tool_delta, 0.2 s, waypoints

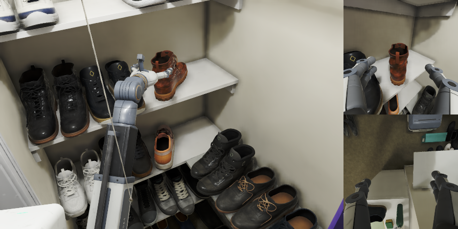R 539 745 52, 0 100 0, -44 0 90, 126, tips 0 -75 146, 12 74 147, -12 74 147. L -96 458 904, 23 20 95, 97 0 -24, 106, tips 0 62 145, 12 -61 146, -12 -61 147. Camera 1060, -4 59 80, 100 6 0

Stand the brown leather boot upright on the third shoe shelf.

done
